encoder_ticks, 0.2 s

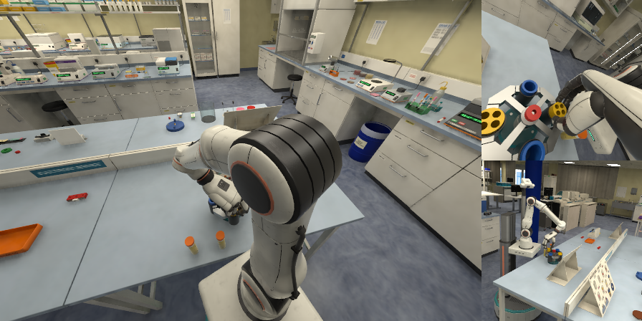R joints -10 1 129 -51 104 125, 344 -38 146, -3 -2 -100, -77 -64 4, 34, tips 21 39 176, 34 94 178, 8 95 177, -14 61 79, -31 60 72. Torso joints 537. Base. Camera 12 115 759, 63 -37 -68, -50 -86 0
1931,2055,3510,1471,3234,3469,34,21,39,176,34,94,178,8,95,177,-14,61,79,-31,60,72,537,0,0,2048

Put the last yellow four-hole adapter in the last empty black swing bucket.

1933,2061,3516,1480,3214,3480,20,24,58,171,32,86,176,8,86,175,-14,61,79,-30,59,72,537,0,0,2048
